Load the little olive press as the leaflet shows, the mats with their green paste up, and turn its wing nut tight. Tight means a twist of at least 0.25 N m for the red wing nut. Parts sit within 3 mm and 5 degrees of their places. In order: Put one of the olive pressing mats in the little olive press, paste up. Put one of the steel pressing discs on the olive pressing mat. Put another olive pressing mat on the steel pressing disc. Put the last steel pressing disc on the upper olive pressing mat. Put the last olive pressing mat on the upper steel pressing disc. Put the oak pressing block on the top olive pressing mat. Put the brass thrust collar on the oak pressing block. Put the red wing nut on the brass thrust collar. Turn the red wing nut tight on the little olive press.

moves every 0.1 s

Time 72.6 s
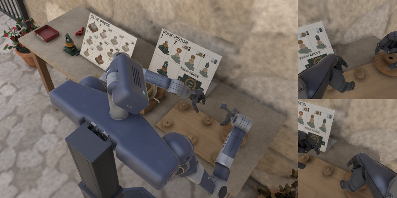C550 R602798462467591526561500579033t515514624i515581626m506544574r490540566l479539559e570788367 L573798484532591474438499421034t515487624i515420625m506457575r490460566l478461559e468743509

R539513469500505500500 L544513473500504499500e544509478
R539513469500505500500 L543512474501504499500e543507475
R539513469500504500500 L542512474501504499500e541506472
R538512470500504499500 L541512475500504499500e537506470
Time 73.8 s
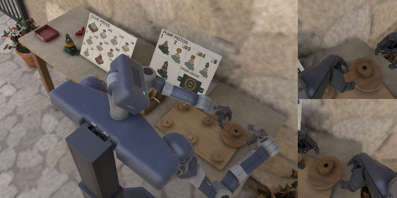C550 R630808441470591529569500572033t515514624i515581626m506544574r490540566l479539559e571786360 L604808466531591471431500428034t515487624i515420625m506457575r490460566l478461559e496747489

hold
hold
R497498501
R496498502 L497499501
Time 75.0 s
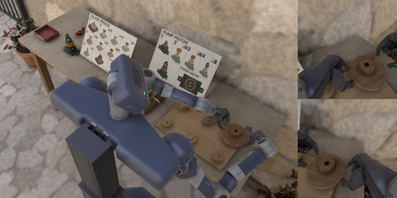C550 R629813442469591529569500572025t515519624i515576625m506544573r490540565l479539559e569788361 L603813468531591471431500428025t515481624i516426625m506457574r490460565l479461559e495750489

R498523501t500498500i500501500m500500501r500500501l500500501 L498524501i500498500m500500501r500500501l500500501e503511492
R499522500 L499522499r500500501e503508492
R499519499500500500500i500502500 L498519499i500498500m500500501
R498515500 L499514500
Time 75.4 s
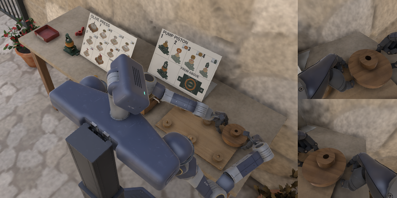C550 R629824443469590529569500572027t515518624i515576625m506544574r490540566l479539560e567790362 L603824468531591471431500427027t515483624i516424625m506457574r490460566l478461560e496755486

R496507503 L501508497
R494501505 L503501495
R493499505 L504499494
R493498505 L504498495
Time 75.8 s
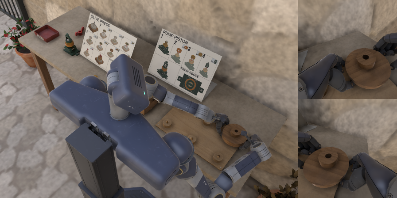C550 R628825444469591529569500572027t515517624i515576625m506544574r490540566l479539560e565791363 L605825466531591471431500427027t515483624i515424625m506457574r490460566l478461560e498756484

R494492504 L501492497
R494485504 L497485501
R486481509500498500500 L487481506e490490517
R475481516500497500500 L475480513500498500500i500500501e482490525
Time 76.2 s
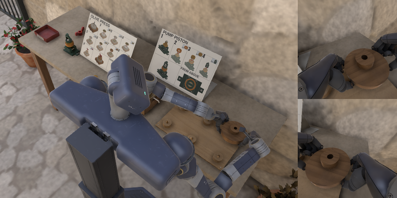C550 R624820447469591529568500573028t514517624i515577625m506544574r490540566l479539560e565791363 L602820468531591471432500427028t514483624i515424625m506457574r490460566l478461560e496754487

R465480524500496500500 L464479519500497500500t502499500e472492531
R459478528500496500500t502500501i501499500 L458478523500496500500e464492533
R457477530500496500500 L455478525500496500500e460491532
R457478530500496500500i501498500 L455478525500496500500e458490529
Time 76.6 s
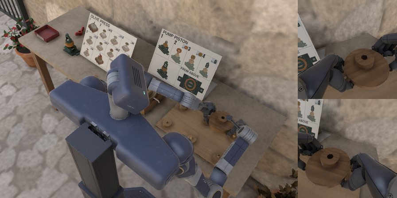C550 R607811459468591527564500577029t514516625i515577625m506544574r490540566l479539560e564792366 L584811478533591474437500423029t514483624i515423626m506457574r490460566l478461560e481750501

R457478530500495500500t502501500 L455478525499496500500t503498500e458490525
R457478530500495500500 L455478524499497500500e457490521
R457478530500496500500 L456477524500497500500i500501499e456487518
R457478530501496500500t502501500 L455477524500496500500t504498500e455485515
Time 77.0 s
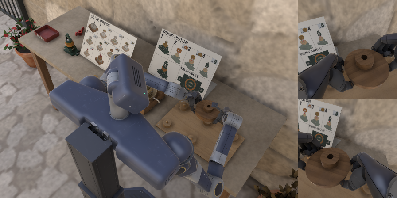C550 R589802472466591524559500581029t514517625i515577625m506544574r490540566l479539560e566791371 L565802490535591476441501419028t514483624i515423625m506457574r490460566l478461560e462746510

R457478530501495500500t503502500 L455478524500496500500e453485512
R457478529500495500500 L455479525500496501500i500501500e454485508
R458478529500496500500i501497500 L456478525499496501500t504498500e454484504
R458478530501496500500t502502499 L456477524499496500500e451481501
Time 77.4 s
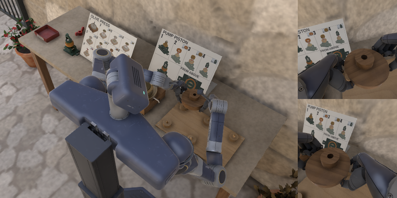C550 R571793485464591522554500584028t515517625i515577625m506544574r490540566l479539560e570787381 L546793501536591477447500415028t514483624i515423625m506457574r490460566l478461560e442739514

R457478530501496500500 L456477524500496500500e453480497
R457478529500496500500 L456478524500497500500i501502500e451480493
R458477529500496500500e506479536 L456478524500497500500e453481489
R458478529501496500500e502478537 L456479524500496500500e454482485
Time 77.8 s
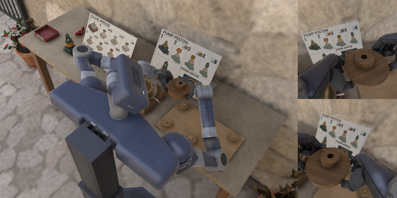C550 R553784498463591520549500587028t515517624i515577626m506544574r490540566l479539560e573780396 L527784512537591480452500412028t515483624i515424625m506457574r490460566l478461560e420731511

R457481529501495500500i500497499e497480537 L456481523500496500500e455483481
R455485529501495500500e492482537 L454484523500496500500e456485478
R454489529501496500500e487483536 L453488523500496500500e458488474
R453493528501496500500e484485534 L452493522500496500500t503497500e461492472
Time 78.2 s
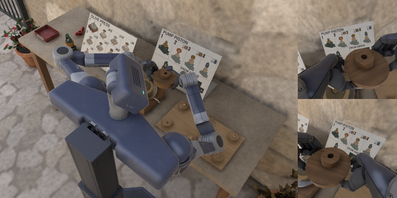C550 R534779510462591518543500590027t515517624i515576625m506544574r490540566l479539560e570772412 L507779523538591482457500410028t515483624i515424625m506457574r490460566l478461560e400725501

R453498527500496500500t501501501e481487532 L452498521500496500500e464496470
R453501526501496500500i501498501e478488530 L452501521500496500500i500502500e468499470
R454503525501496500500e476488527 L453503520500496500500e472501471
R456503524501496500500e475488525 L456504518500496500500e477503473
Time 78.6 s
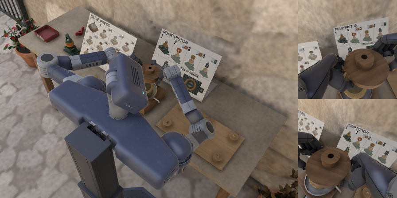C550 R514780522461591515537501593028t515517625i515577626m506544574r490540566l479539560e561767425 L486780533539591484463500407028t515483624i515424625m506457574r490460566l478461560e385724487

R466502518501497500500 L466503513500497500500e483504479
R477501511501498500500 L477501509e492504488
R489500505 L490500503500499500500
L498499499
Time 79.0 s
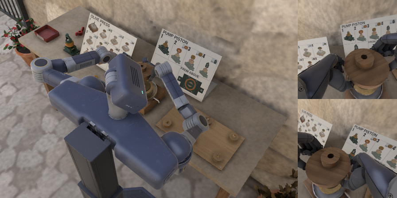C550 R505781526461591514535500594028t515517625i515577626m506544574r490540566l479539560e554764430 L478781537540591485465500406028t515483624i515424625m506457574r490460566l478461560e380726480

Lt502497499
Ri501497499
Rt501502499 Lt502498500
hold
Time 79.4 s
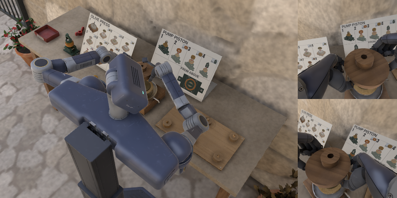C550 R505781526461591515535500594027t515518624i515576625m506544574r490540566l479539560e554764430 L478781537540591485465500406027t515483624i515424625m506457574r490460566l478461560e380725480

hold
hold
R501506498 L502505497
R501513498 L502512496
R501515498 L502515497
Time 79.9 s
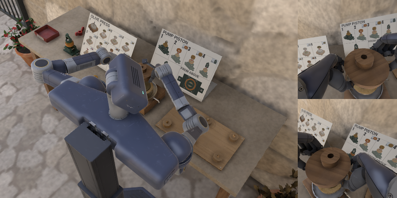C550 R505784526461591515535500594027t515518624i515576625m506544574r490540566l479539560e554766429 L478784537540591485465500406027t515483624i515424625m506457574r490460566l478461560e380727480

R501515498 L502515497
R501518499i501498500 L502518497
R501521499i501498501 L502520498e503511504
R500523499t502500501 L501523498i501501500e502511503
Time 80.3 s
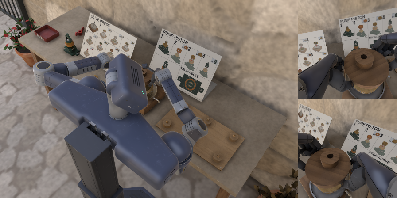C550 R506792526461591515535500594027t515518624i515576625m506544574r490540566l479539560e553769427 L478792537540591485465500406028t515483624i515424625m506457574r490460566l478461560e381732481

R500524499 L501523498
R500520500i501498500 L501519499
R500514500t502498500i501502500 L500514499t502502500i500496500
R502508498t502497500i501503500 L498508499i500495500
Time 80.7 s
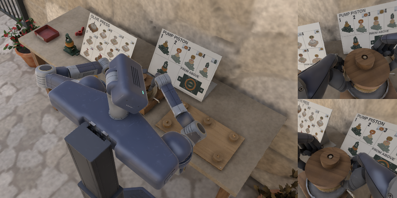C550 R505801526461591514535500594029t515516625i516576626m506544574r490540566l479539560e552773425 L478801537540591485465500406028t515483624i516424625m506457574r490460566l478461560e381737481

R505504497i501504500 L496503500t503503500
R507502497i500503500 L494503501t502502500
R507503497 L494504501t501502500
R505502498t501500499i499501499
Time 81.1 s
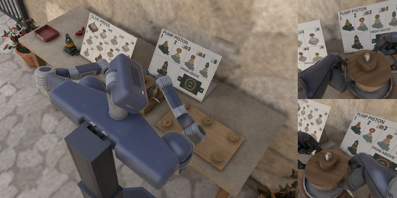C550 R507803526461591515535500594035t516512625i516581626m506544574r490540566l479539560e553774424 L476803538540591485465500406033t517486624i515419625m506457574r490460566l478461560e381738480

Ri499500499 Lt499500500
Rt499500500 Lt498500500
hold
hold
L500499498
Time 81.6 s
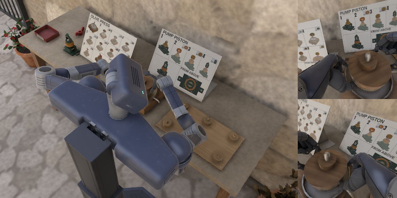C550 R508803526461591515535500594034t516513625i515581625m506544574r490540566l479539560e553774424 L476803538540591485465500406034t515487624i515419625m506457574r490460566l478461560e381738480

R501500497
R502500497 L501499497
R502500497
L501499497
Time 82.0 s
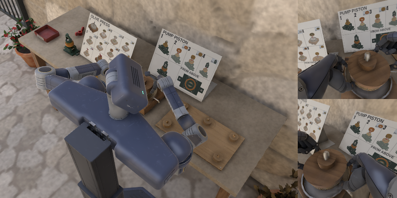C550 R509803525461591515535500594034t515513625i515581625m506544574r490540566l479539560e554775423 L476803537540591485465500406034t515487624i515419625m506457574r490460566l478461560e381738480

hold
hold
R500489499 L500488499
R500478499e504489506 L500474499e499481502
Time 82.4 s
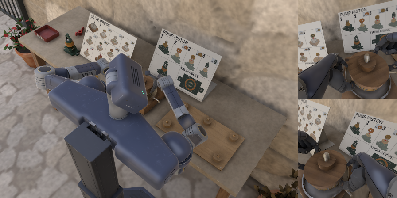C550 R509800525461591515535500594034t515513625i515581625m506544574r490540566l479539560e554774423 L476800537540591485465500406034t515487624i515419625m506457574r490460566l478461560e380737480

R500465498e506484509 L500460498
R500457498e505481512 L501452498
R500453498e503479513 L501457498
R500455498e502478513 L500469498
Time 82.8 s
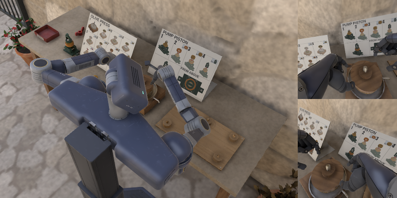C550 R509785525461591515535500594034t515513625i515581625m506544574r490540566l479539560e556767428 L476783537540591486465500406034t515487624i515419625m506457574r490460566l478461560e380725479

R500464499 L500484498
R499475499
R499487499
hold
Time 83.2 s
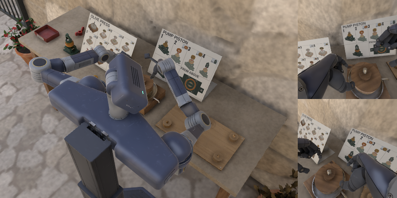C550 R508773525461591515535500594034t515513625i515581625m506544574r490540566l479539560e556761431 L476779537540591485465500406034t515487624i515419625m506457574r490460566l478461560e379723479

R501499498
hold
hold
B500502500
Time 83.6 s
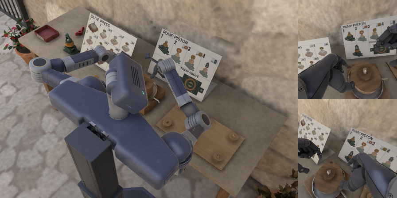C550 R508773525461591515535500594034t515513625i515581625m506544574r490540566l479539560e556761431 L476779537540591485465500406034t515487624i515419625m506457574r490460566l478461560e379723479

B500507500
B501512500
B501516500
B501520500
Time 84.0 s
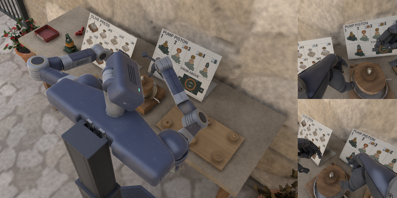C550 R504773529461591515535500594034t515513625i515581625m506544574r490540566l479539560e553761434 L472780541540591485465500406034t515487624i515419625m506457574r490460566l478461560e376724482

B501525500
B501530500
B502534500
B502538500
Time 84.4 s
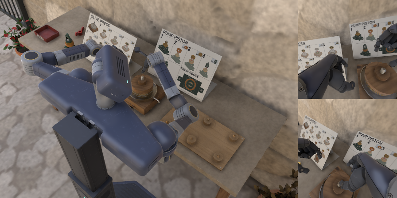C550 R495773538461591515535500594034t515513625i515581625m506544574r490540566l479539560e544761443 L462779550540591485465500406034t515487624i515419625m506457574r490460566l478461560e367724490

B502541500
B502545500
B502548500
B502551500
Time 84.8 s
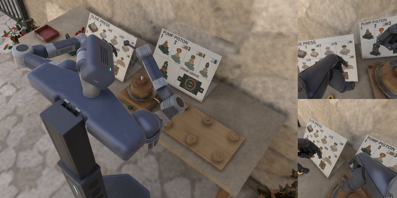C550 R482773550461591515535500594034t515513625i515581625m506544574r490540566l479539560e530761456 L449780562540591485465500406034t515487624i515419625m506457574r490460566l478461560e353724503

B503554500
B503556501
B503558501
B503561500
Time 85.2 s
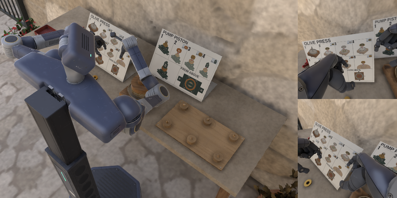C550 R462773569461591515535500594034t515513625i515581625m506544574r490540566l479539560e512761473 L429780581540591485465500406034t515487624i515419625m506457574r490460566l478461560e335724520

B503563500
B503563500
B503563500
B503564500
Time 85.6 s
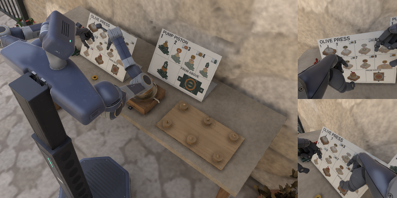C550 R441773588461591515535500594034t515513625i515581625m506544574r490540566l479539560e492761492 L408780600540591485465500406034t515487624i515419625m506457574r490460566l478461560e315724539

B503565500
B503565500
B503564500
L500499499 B503563500
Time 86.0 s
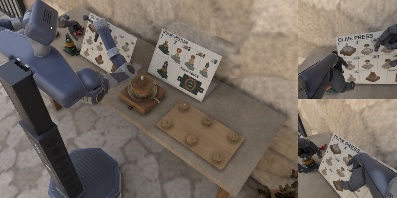C550 R420773608461591515535500594034t515513625i515581625m506544574r490540566l479539560e471761511 L388780619540591485465500406034t515487624i515419625m506457574r490460566l478461560e294724558

B503561500
B503560500
B503558500
B502556500
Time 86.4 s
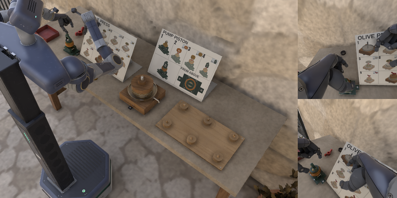C550 R402773625461591515535500594034t515513625i515581625m506544574r490540566l479539560e452761529 L369779637540591485465500406034t515487624i515419625m506457574r490460566l478461560e275723576

B502553501
B502551500
B503548500
B502544500
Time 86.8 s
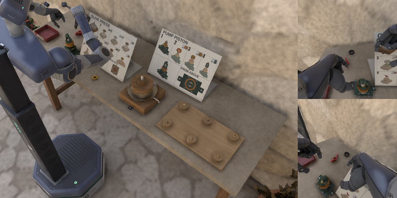C550 R385773640461591515535500594034t515513625i515581625m506544574r490540566l479539560e435761544 L353779652540591485465500406034t515487624i515419625m506457574r490460566l478461560e258723592

B502540500
B502537500
B502533500
B501528500
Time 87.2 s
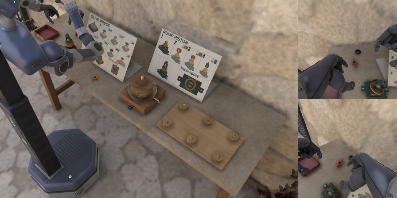C550 R374773651461591515535500594034t515513625i515581625m506544574r490540566l479539560e424761555 L342780663540591485465500406034t515487624i515419625m506457574r490460566l478461560e247723603

B501524500
B501520500
B501515500
B500510500
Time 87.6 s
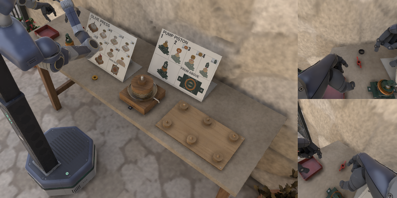C550 R369773656461591515535500594034t515513625i515581625m506544574r490540566l479539560e417761561 L336780668540591485465500406034t515487624i515419625m506457574r490460566l478461560e240723609

B500506500
hold
hold
hold
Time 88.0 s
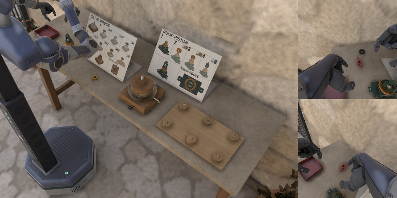C550 R368773657461591515535500594034t515513625i515581625m506544574r490540566l479539560e416761562 L335779669540591485465500406034t515487624i515419625m506457574r490460566l478461560e239723610

hold
hold
hold
Rt500498500i500503501
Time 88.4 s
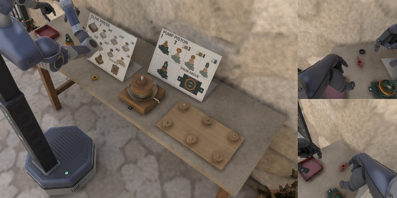C550 R368773657461591515535500594034t515513625i515581625m506544574r490540566l479539560e416761562 L335780669540591485465500406034t515487624i515419625m506457574r490460566l478461560e239724610

Rt500491501i500511502
Rt499482500i500518500
Rt500479498i501518498
Rt500485497i500513497
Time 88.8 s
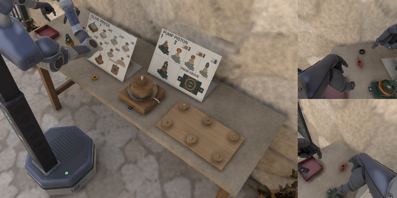C550 R368773657461591515535500594065t515493624i515602625m506544574r490540566l479539560e416761562 L335779669540591485465500406034t515487624i515419625m506457574r490460566l478461560e239724610

Rt500492498
hold
hold
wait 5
R506503489500499499500t500508502i500492502 L505502500501504501500t500501500
